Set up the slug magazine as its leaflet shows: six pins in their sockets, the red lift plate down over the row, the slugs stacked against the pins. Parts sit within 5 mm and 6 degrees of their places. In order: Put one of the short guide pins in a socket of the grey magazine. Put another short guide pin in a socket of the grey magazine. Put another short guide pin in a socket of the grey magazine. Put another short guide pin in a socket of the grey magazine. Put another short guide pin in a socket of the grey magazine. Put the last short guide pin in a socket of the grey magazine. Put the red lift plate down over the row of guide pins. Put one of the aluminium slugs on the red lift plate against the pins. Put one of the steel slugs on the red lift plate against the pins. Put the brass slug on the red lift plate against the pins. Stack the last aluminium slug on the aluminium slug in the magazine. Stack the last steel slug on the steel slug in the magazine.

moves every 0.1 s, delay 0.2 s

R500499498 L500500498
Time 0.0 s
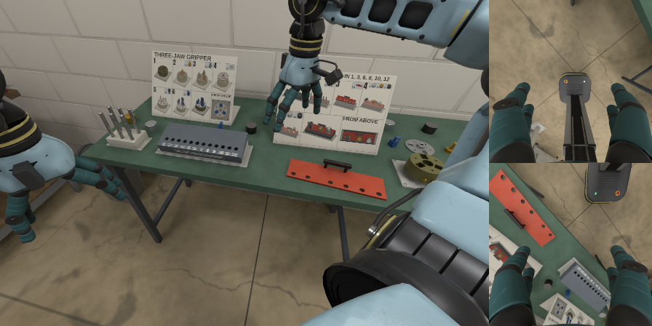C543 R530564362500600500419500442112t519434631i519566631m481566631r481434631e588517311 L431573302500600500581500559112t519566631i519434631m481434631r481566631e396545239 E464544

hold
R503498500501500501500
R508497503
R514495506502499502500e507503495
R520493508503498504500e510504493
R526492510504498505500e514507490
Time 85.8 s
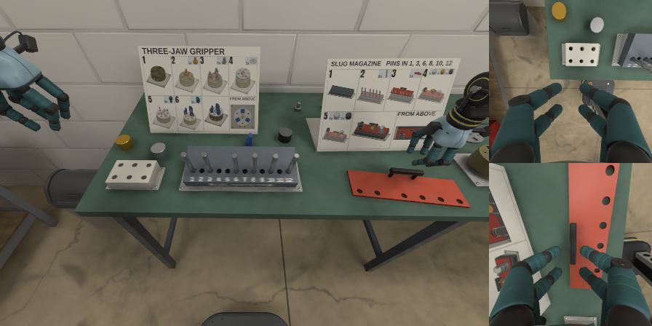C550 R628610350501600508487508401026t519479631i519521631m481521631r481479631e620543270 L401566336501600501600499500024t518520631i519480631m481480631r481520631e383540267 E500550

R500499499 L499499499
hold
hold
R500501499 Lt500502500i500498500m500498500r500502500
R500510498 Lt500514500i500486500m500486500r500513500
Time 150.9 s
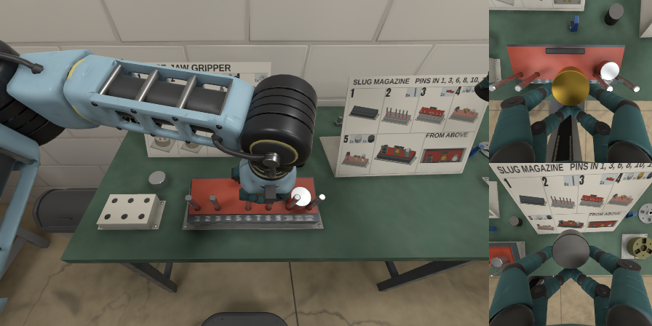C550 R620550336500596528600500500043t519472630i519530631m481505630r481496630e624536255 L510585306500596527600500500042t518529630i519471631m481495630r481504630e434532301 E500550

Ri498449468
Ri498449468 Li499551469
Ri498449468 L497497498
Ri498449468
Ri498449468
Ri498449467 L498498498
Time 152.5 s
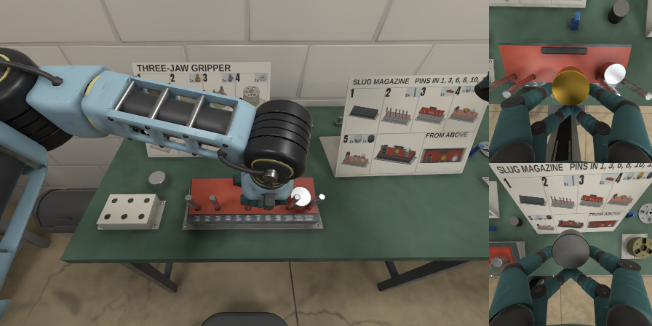C550 R620550336500596528600500500043t519471630i519530631m481505630r481496630e624536255 L511594308500596528600500501042t518529630i519471631m481495630r481504630e435535302 E500550

L498534507
L498531506
L498527504t501466486i499551469e502512502
L498519502i499551469e503507501
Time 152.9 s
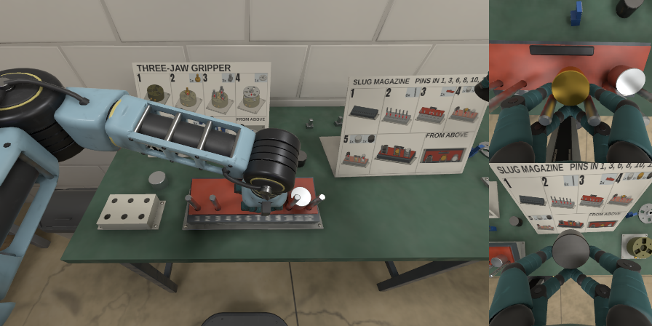C550 R620550336500596528600500500043t519471630i519530631m481505630r481496630e625536255 L511606311500596528600500501042t518529630i519471631m481495630r481504630e435541303 E500550

L498513500i499551469e502504501
Li499551469
Li499551469
hold
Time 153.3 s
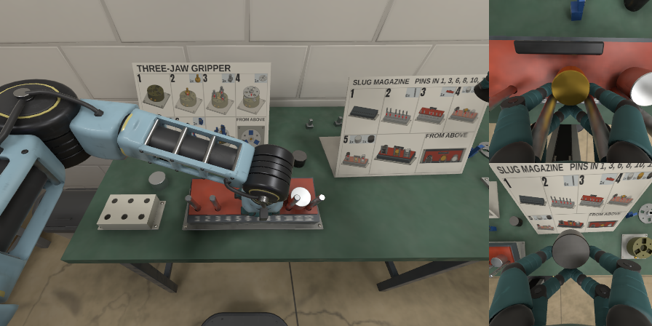C550 R620550336500596528600500500043t519471630i519530631m481505630r481496630e625536254 L510614313500596528600500501042t519529630i519471631m481495630r481504630e436544304 E500550

L499499499
hold
hold
L499497498
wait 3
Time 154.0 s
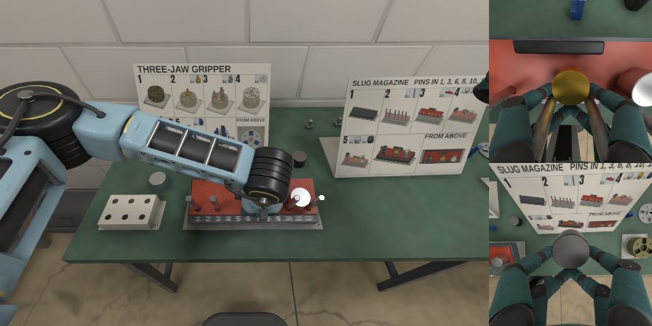C550 R620551336500596528600500500043t519471630i519530631m481505630r481496630e625536255 L510615313499596528600500501042t519529630i519471631m481495630r481504630e436545304 E500550

hold
hold
Rm500461463r500540462 Lm500540462r500460461
Rr500539462 Lm500539462r500461461
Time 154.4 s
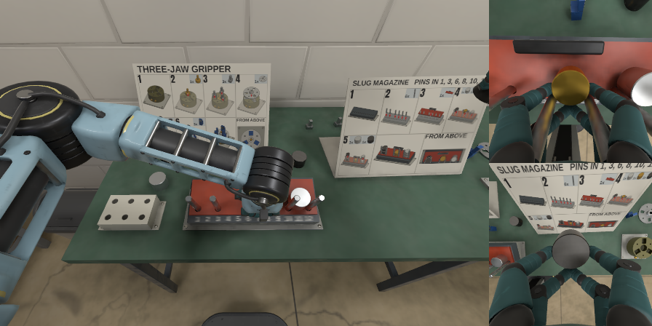C550 R620551336500596528600500500043t519471630i519530631m481505630r481496630e625536254 L510614313500596528600500501042t519529630i519471631m481495630r481504630e436545304 E500550

Rt499533487 L499499498t499475492i500540482m500530476r500470476
Lt500493499i500513497m500508495r500492495
Lt500501500i500499500m500495500r500505500
Rr500540462 L499499498500500500500t501503500i500497500m500493500r500507500
Rm500460462 Lt500505500i500495500m500490501r500510501
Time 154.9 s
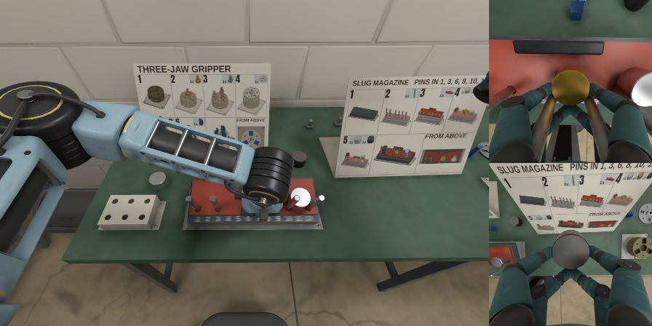C550 R620551336500596528600500500043t518471630i519530631m481505629r481496630e625536254 L510614313500596528600500501044t519530630i519470631m481494630r481505630e436545304 E500550

Lt500517500i500484500m500470501r500530501
Lt499514500i500482499m500470501r500530501
L498500499t499506500i500488499m500477500
Lt500496501i500497500
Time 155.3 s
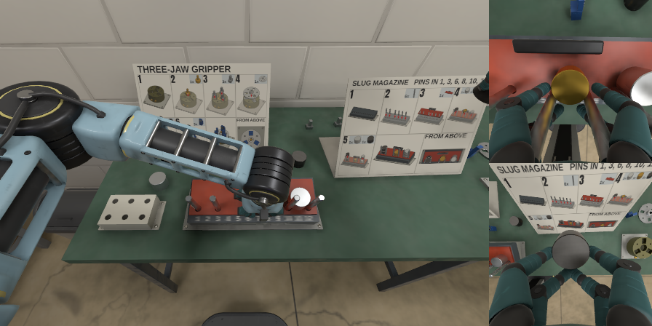C550 R620551336500596528600500500043t518471630i519530631m481505629r481496630e625536255 L510614313500596528600500501065t519541631i519460631m481476631r481524631e436545304 E500550

Lt500494501m500496500r500504500
Li500504500
Lt500498500i500505500
hold
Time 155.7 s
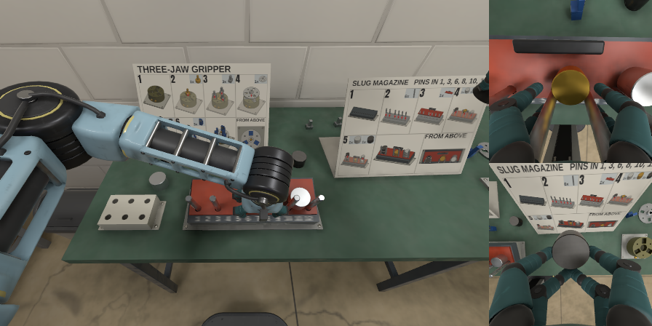C550 R620551336500596528600500500043t518471630i519530631m481505629r481496630e625536255 L510615313500596528600500501071t519541631i519453631m481460631r481540631e436545304 E500550

Lm500501500r500499500
L499496498
L499485495501500500500
L499471491i500502500
L499456486i500504500
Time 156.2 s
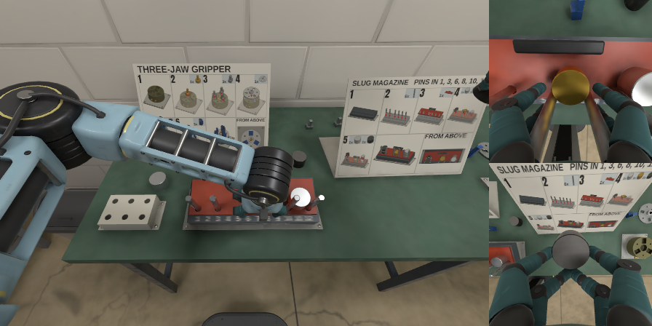C550 R620551336500596528600500500043t518471630i519530631m481505629r481496630e625536255 L510614313500596528600500501066t519539631i519457631m481460631r481540631e436545304 E500550

L498447484500499500500i500503500
L496442485500497500500
L491445488499494500500
L484460497498488499500
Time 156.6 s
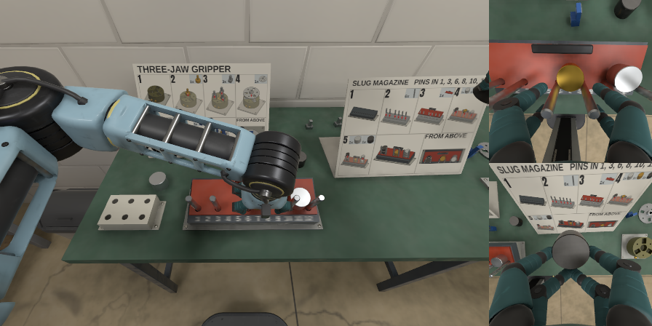C550 R620551336500596528600500500043t518471630i519530631m481505629r481496630e625536255 L510602309500596529600500502063t519539631i519460631m481460631r481540631e435539303 E500550

L477476505497482499500
L473489512497478498500
Rt501533487i499449467 L471495515497476498500
L470498515497476499500
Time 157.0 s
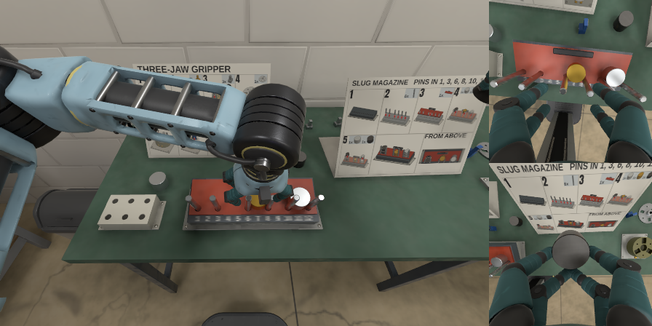C550 R620551336500596528600500500043t518471630i519530631m481505629r481496630e625536255 L506587308498596527599499514063t519539631i519460631m481460631r481540631e431533301 E500550

L470498515497476499500
L471498515497476499500
L471499516498476498500
L470499516498476498500
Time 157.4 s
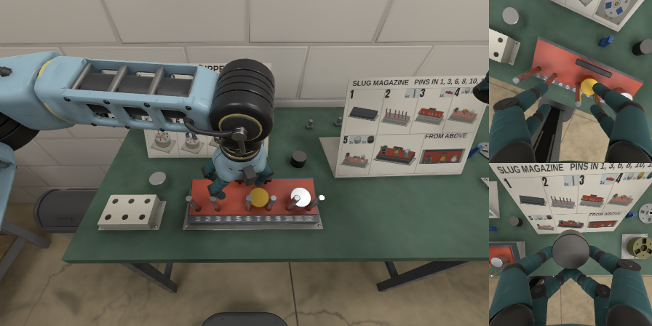C550 R620551336500596528600500500043t519471630i519530631m481505629r481496630e625536255 L497586313493597522591498541063t519539631i519460631m481460631r481540631e424533300 E500550

L470500516498476498500
L470501515497476498500
L471502515497477498500
L471504515498477498500
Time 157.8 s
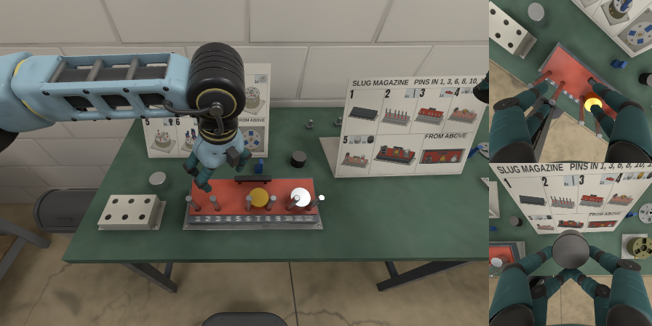C550 R620551336500596528600500500043t519471630i519530631m481505629r481496630e625536255 L487586319490598516576497565063t519539631i519460631m481460631r481540631e417535297 E500550

L471505516498477498500
L470507516499476498500
L470508516499476498500
L470510515499476497500e485505492
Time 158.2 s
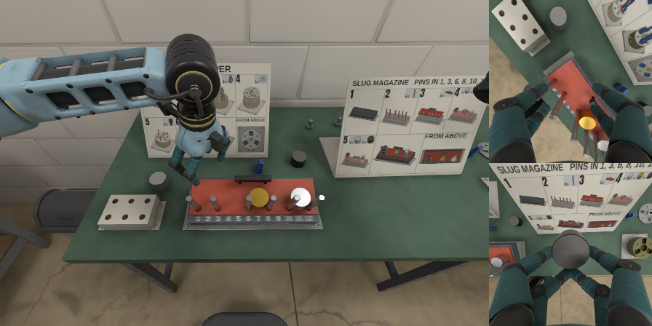C550 R621551336500596528600500500043t519471630i519530631m481505629r481496630e625536255 L477587325489599510555498584063t519539631i519460631m481460631r481540631e410537295 E500550

L470512515499476497500
L470513515500477497500
L470515515500477497500
L470516515500477497500
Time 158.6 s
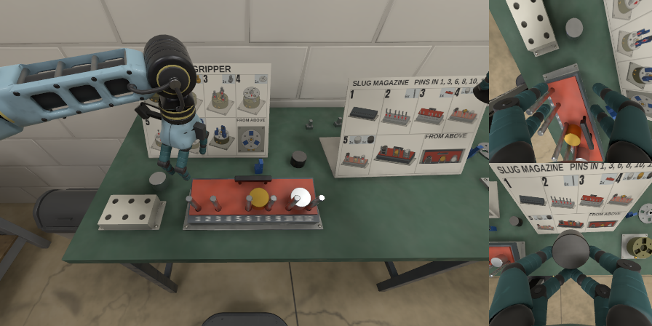C550 R621551336500596528600500500043t519471630i519530631m481505629r481496630e625536254 L468590330490599505529498596063t519539631i519460631m481460631r481540631e405539292 E500550

L470517516501476496500
L470517516501476497500
L470517516501476497500
L470517515500477497500
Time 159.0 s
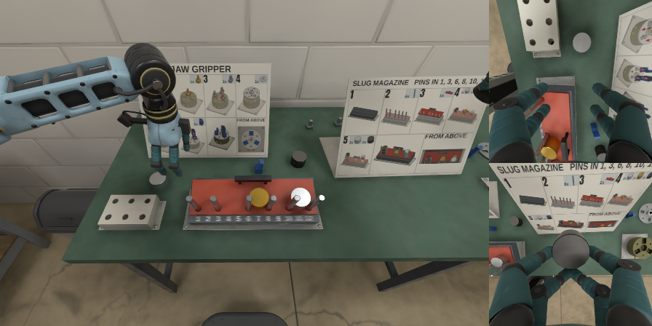C550 R621551336500596528600500500043t519471630i519530631m481505629r481496630e625536254 L458596336493600502501498600063t519539631i519460631m481460631r481540631e400542289 E500550

L470517515500477496500
L470518515501476496500
L471521514501477497500
L477524511501482498500
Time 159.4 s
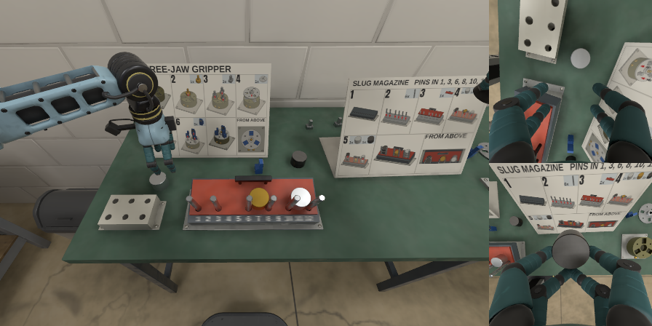C550 R621551336500596528600500500043t519471630i519530631m481505629r481496630e625536254 L448602342497600501473499596063t519539631i519460631m481460631r481540631e396545286 E500550

L483526508501487498500
L491521504
L495514501
hold
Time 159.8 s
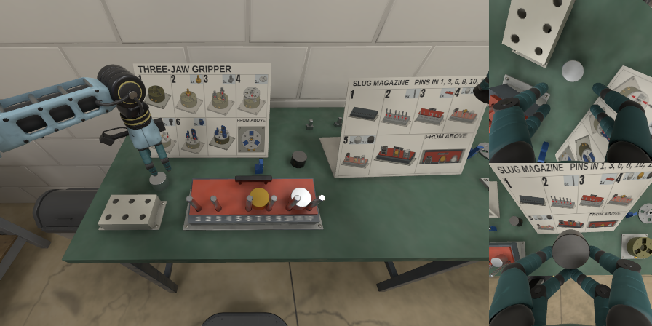C550 R621550336500596528600500500043t519471630i519530631m481505629r481496630e625536254 L440610346500600500451500587063t519539631i519460631m481460631r481540631e394549285 E500550

L499502498500500500500
hold
hold
hold
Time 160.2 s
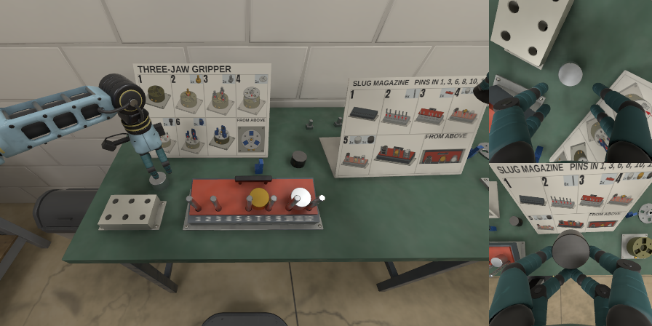C550 R621551336500596528600500500043t519471630i519530631m481505629r481496630e625536254 L439614347500600501449499586063t519539631i519460631m481460631r481540631e394550284 E500550

hold
L499510499
L499521499
L499531499e505509505
L499533499e506508506
L499529499500500500500e505509504
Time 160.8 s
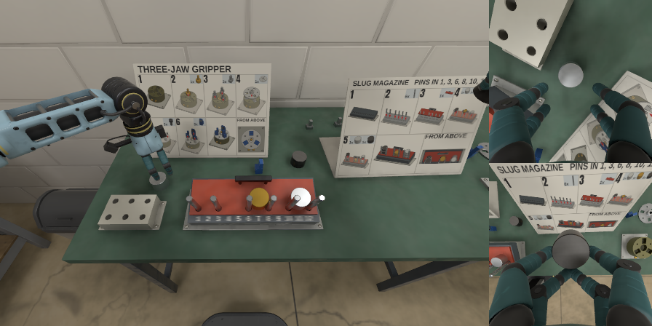C550 R621551336500596528600500500043t519471630i519530631m481505629r481496630e625536255 L439617347500600501449500586063t519539631i519460631m481460631r481540631e394552285 E500550

L499524499e504509503
L499517498
L499511498
hold
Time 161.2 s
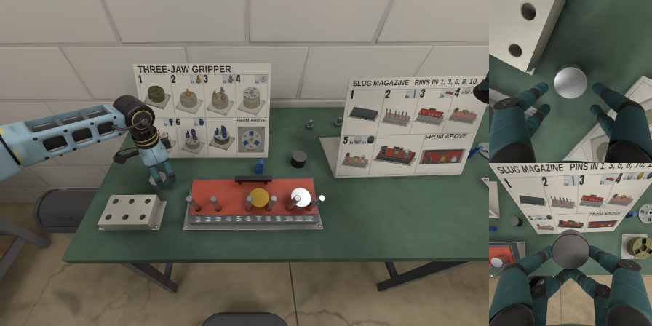C550 R621551336500596528600500500043t519471630i519530631m481505629r481496630e625536254 L439627347500600500449500586063t519539631i519460631m481460631r481540631e396555286 E500550

hold
hold
hold
Lt500495500i500505500m500505500r500495500
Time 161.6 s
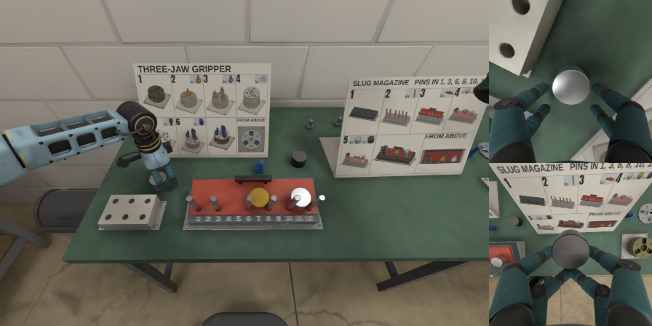C550 R621550336500596528600500500043t519471630i519530631m481505629r481496630e625536254 L440630347500600500449500586063t519539631i519460631m481460631r481540631e396556286 E500550

hold
Lt500495500i500505500m500505500r500495500
Lt500495500i500505500m500505500r500495500
Lt500495500i500505500m500505500r500495500
Lt500495500i500505500m500505500r500495500
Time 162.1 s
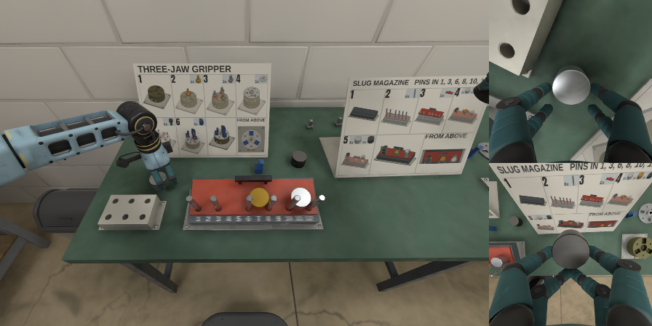C550 R621550336500596528600500500043t519471630i519530631m481505629r481496630e625536254 L440630347500600500449500586053t519534631i519465631m481465631r481535631e396556286 E500550

Lt500501500i500505500m500505500r500495500
Lt500501500i500499500m500505500r500495500
Lm500505500r500494500
Li500499500m500505500r500494500
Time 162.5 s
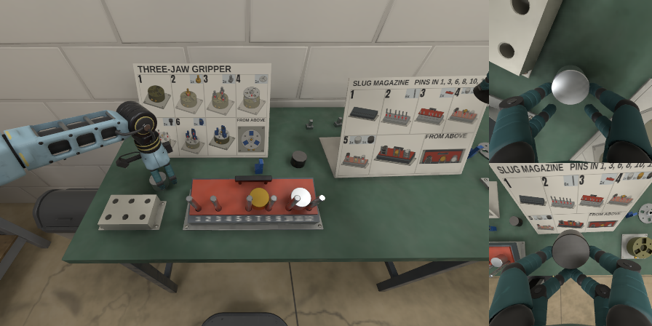C550 R621550336500596528600500500043t519471630i519530631m481505629r481496630e625536254 L440630347500600500449500586047t519532631i519468631m481470631r481530631e396556286 E500550

Lm500505500r500494500
Lm500505500r500494500
Lm500505500r500494500
Lm500505500r500494500
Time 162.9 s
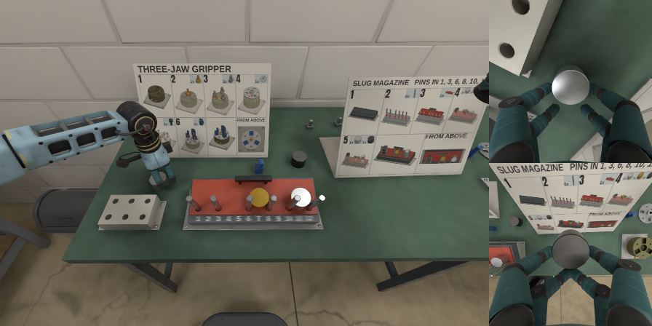C550 R621550336500596528600500500043t519471630i519530631m481505629r481496630e625536254 L440630347500600500449500586049t519533631i519467631m481476631r481523631e396556286 E500550

Lm500505500r500494500
Lm500505500r500494500
Lm500505500r500494500
Lm500505500r500494500
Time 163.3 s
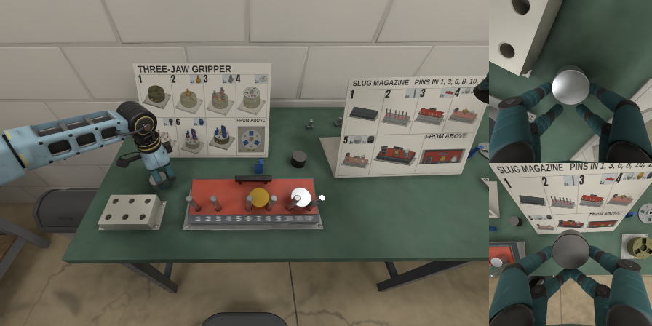C550 R621550336500596528600500500043t519471630i519530631m481505629r481496630e625536254 L440630347500600500449500586049t519533631i519467631m481482631r481516631e396556286 E500550

Lm500505500r500494500
Lm500505500r500494500
Lm500505500r500494500
Lm500505500
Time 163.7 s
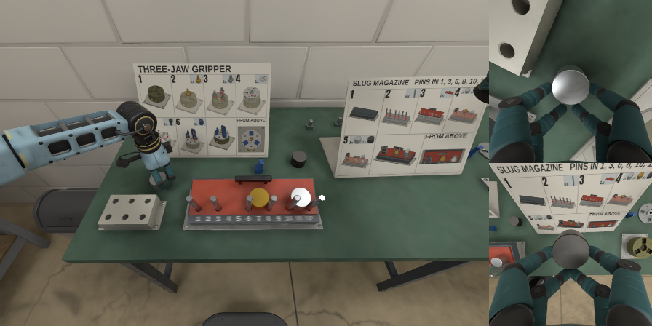C550 R621550336500596528600500500043t519471630i519530631m481505629r481496630e625536254 L440630347500600500449500586049t519533631i519467631m481487631r481509631e396556286 E500550

Lm500505500
Lt500498499i500502500m500502499r500498499
Lt500485496i500522495m500520489r500479488
Lt500471490i500541483m500535474r500464472
Lt500464484i500551471m500543460r500457458
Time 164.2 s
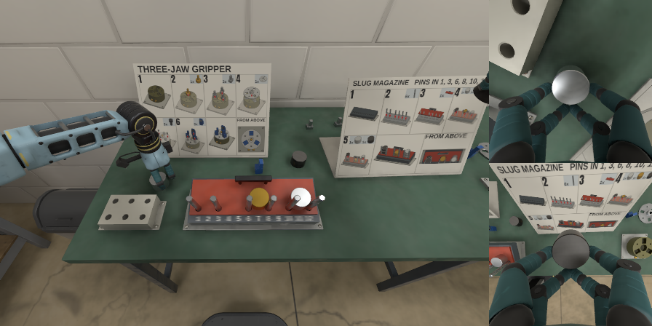C550 R621550336500596528600500500043t519471630i519530631m481505629r481496630e625536254 L440630347500600500449500586047t519532631i519468631m481492631r481505632e396556286 E500550

Lt500466485m500542461r500458459
R492499496 L499492499t500466485i500551470m500542461r500458459
R479501494 L499480499
R463505490 L499465499500501500500t500467486
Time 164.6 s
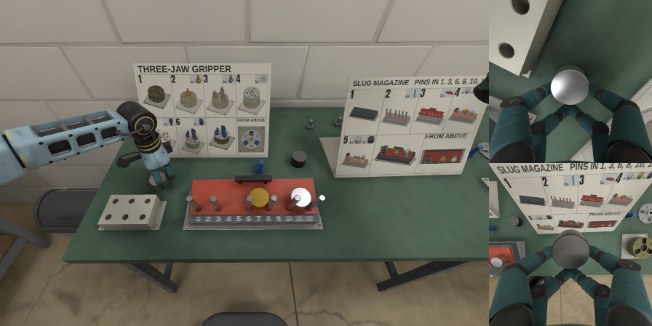C550 R621551336500596528600500500043t519471630i519530631m481505629r481496630e625536254 L440630347500600500449500586042t519528630i519470631m481494630r481503630e396556286 E500550

R449507487 L498452498500502500500
R440510484 L495450497500506501500
R435511484 L490455496500512502500
R434511484 L486465495500518503500
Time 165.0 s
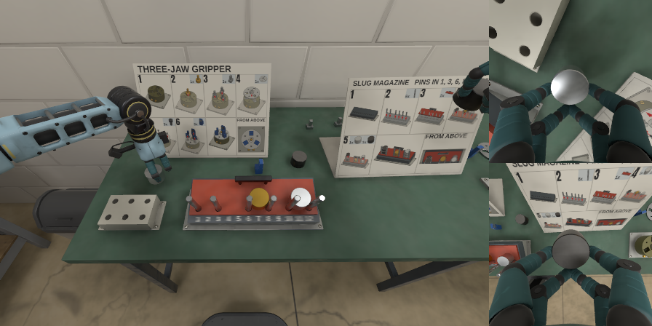C550 R608553333500596528600500500043t519471630i519530631m481505629r481496630e626538253 L439618347500600501450500587042t519528630i519470631m481494630r481503630e395552285 E500550

R434511484 L484473495500522503500
R434511483e493488513 L484478494499523503500
R433512483e490484517 L484480494499523503500
R434512483e488481519 L484481494500523504500
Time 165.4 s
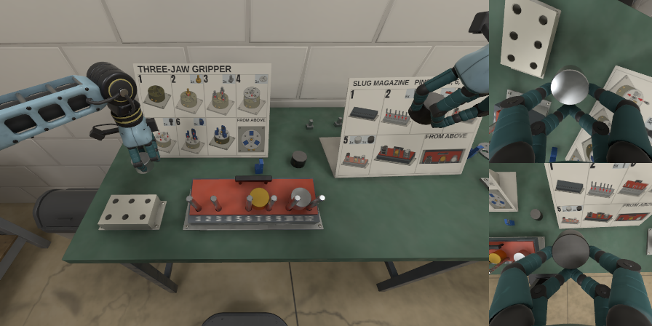C550 R586558328501596528600499500043t519471630i519530631m481505629r481496630e625537255 L435607346497600501469498595042t519528630i519470631m481494630r481503630e393548283 E500550

R434512484 L484481494500523504500
R434512484 L484481494500523504500
R434512484 L484481494500523503500
R435512483 L484481494500523503500
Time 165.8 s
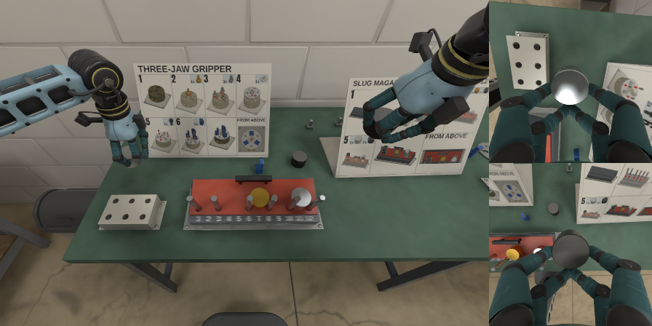C550 R564562324501596528600499500043t519471630i519530631m481505629r481496630e622531261 L430600344493600502497498600042t519528630i519470631m481494630r481503630e390546280 E500550

R435512483e466476534 L484482494501523503500
R435511484500499501500e461475534 L484482493501523504500
R435511484e455476534 L484481493501523504500
R435511484e451478532 L484481493501523503500
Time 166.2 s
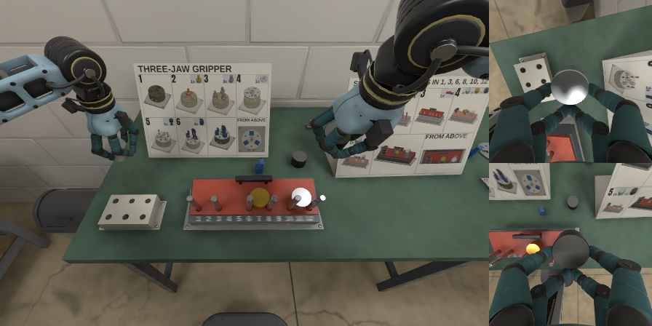C550 R542567319501596528600499500043t519471630i519530631m481505629r481496630e613524272 L424594343491599505524498597042t519528630i519470631m481494630r481503630e388544276 E500550

R435512484 L484481494501523503500
R435512484 L484481494502523503500
R435512484 L485481494502523503500
R435512484 L485481493502523503500
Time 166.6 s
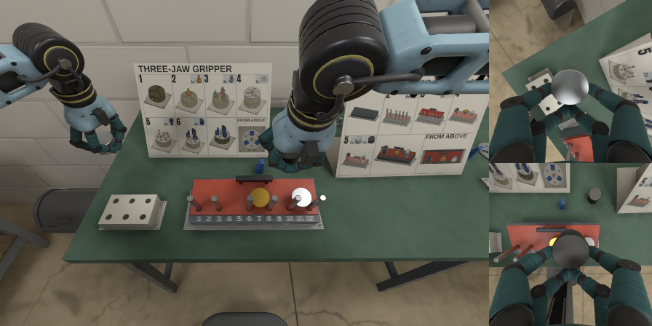C550 R520572314501596527600499501043t519471630i519530631m481505629r481496630e597516283 L419588341489599509550498587042t519528630i519470631m481494630r481503630e385543272 E500550

R435512484501500501500e435493517 L485481493502523503500
R436512484e434496512 L485481493502523503500
R436513485e434500508 L485481493502523502500
R446516488e443506505 L485481494502523502500
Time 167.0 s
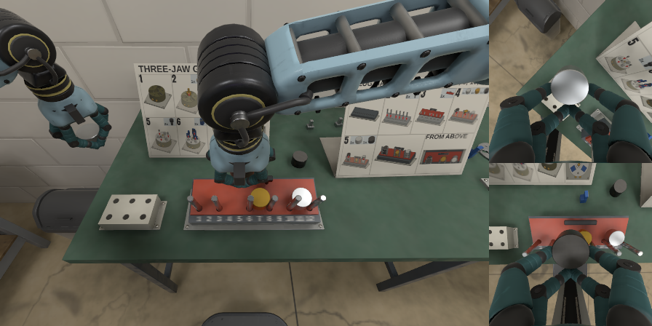C550 R497577309501596527600499500043t519471630i519530631m481505629r481496630e576513291 L413582340489598515572498569042t519528630i519470631m481494630r481503630e382543267 E500550

R461520493e458509504 L486481494503523502500
R478520498e475509503 L486481494503523502500
R491514501 L486480494503523502500
R498507501 L486480494503523502500
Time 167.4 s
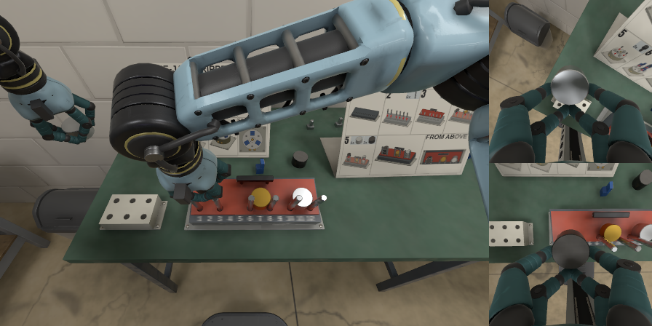C550 R480583305501596527600499500043t519471630i519530631m481505629r481496630e556514294 L408576338492598520588498547042t519528630i519470631m481494630r481503630e381543262 E500550

L485480493503522502500
Rt499533488i501449467m500460463 L486482493503522502500
Ri501449467 L486483494503520502500
Ri501450467 L489486495502517502500
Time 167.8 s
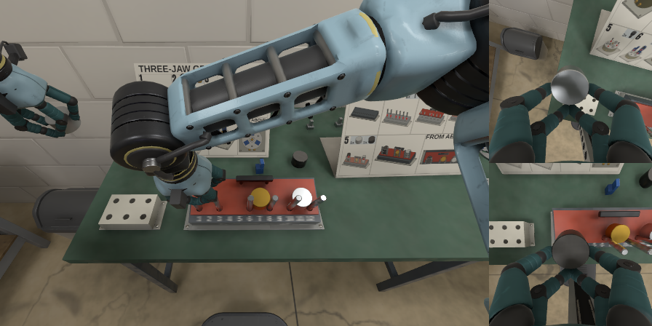C550 R479586306500596527600500501043t519471630i519530631m481505629r481496630e553515294 L403570337496597525598498521042t519528630i519470631m481494630r481503630e378543257 E500550

Rt501534487i501450467 L493490496502511501500
L497493497501507501500
hold
hold
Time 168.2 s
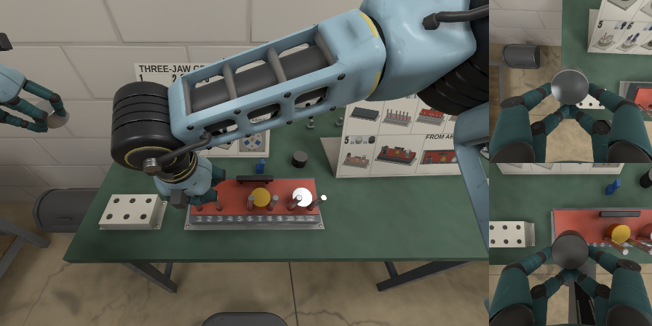C550 R479586306500596527600500501043t519470631i519529630m481505629r481496630e553515294 L399566336500596528600500502042t519528630i519470631m481494630r481503630e378544253 E500550

hold
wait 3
R503498498 L503498499
R504498498i501450468 L504498498
Ri501450468 L504498498
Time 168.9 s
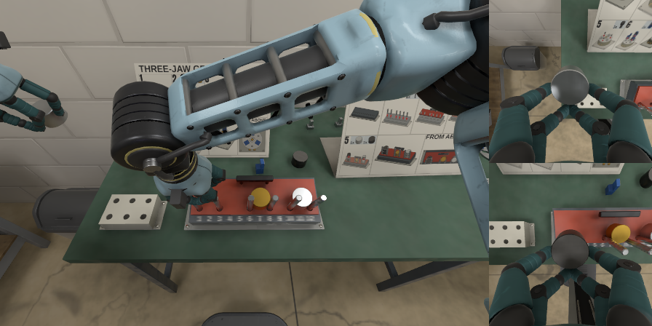C550 R479586306500596527600500501043t519470631i519529630m481505629r481496630e553515294 L399566335500596528600500501042t519528630i519470631m481494630r481503630e378544253 E500550

Ri501450468
Ri501450468 Lt500467487i500551469
Ri501450468
Ri501450468
Ri501450468
R502504500i501450468
R502512502i501450468
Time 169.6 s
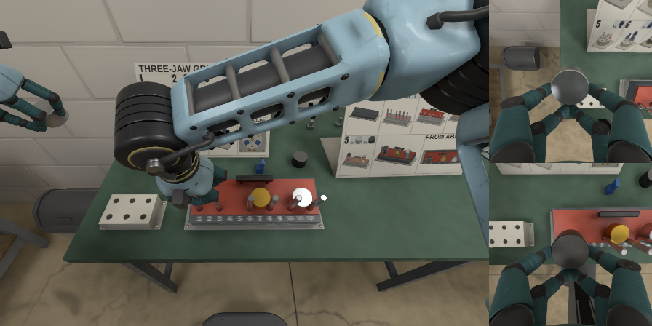C550 R479586306500596527600500501043t519470631i519529630m481505629r481496630e554515294 L399565335500596528600500501042t519528630i519470631m481494630r481503630e378544254 E500550

R502522504i502450468
R501528506i502450468
R501531507i502450468
R501532508i502450468
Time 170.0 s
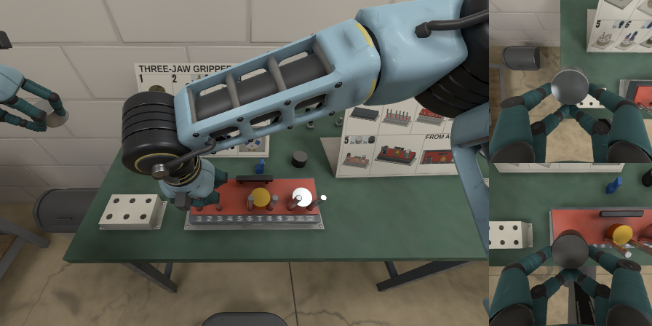C550 R479592308500596527600500500043t519470631i519529630m481505629r481496630e553518296 L399565335500596528600500501042t519528630i519470631m481494630r481503630e378544254 E500550

R502533507i502450468
R502532507i502450468
R502530506i502450468
R501526505i502450468
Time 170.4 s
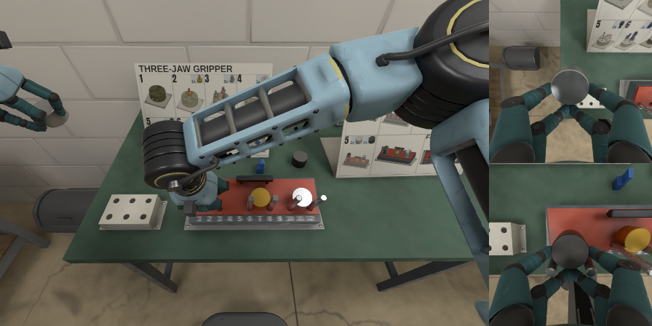C550 R479602310500596527600499501043t519470631i519529630m481505629r481496630e551522298 L399565335500596528600500501042t519528630i519470631m481494630r481503630e378544254 E500550

R501519502i502450468
R501512501i502450468
R502506500i502450468
Ri502450468
